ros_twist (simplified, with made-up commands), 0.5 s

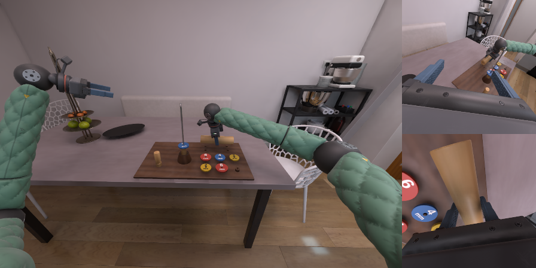R 865 140 78, 30 -12 -95, 93 24 27, 49. L 624 601 384, 76 -57 -31, -62 -78 -7, 110. Camera 149 32 492, 85 25 -46, 28 -96 0

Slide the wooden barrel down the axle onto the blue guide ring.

right_twist: {linear: {x: -0.040, y: 0.042, z: 0.154}, angular: {x: 0.60, y: -0.03, z: -0.19}}
right_gripper: {position: 0.036}
left_twist: {linear: {x: -0.001, y: 0.000, z: 0.000}, angular: {x: 0.00, y: 0.00, z: 0.00}}
left_gripper: {position: 0.110}
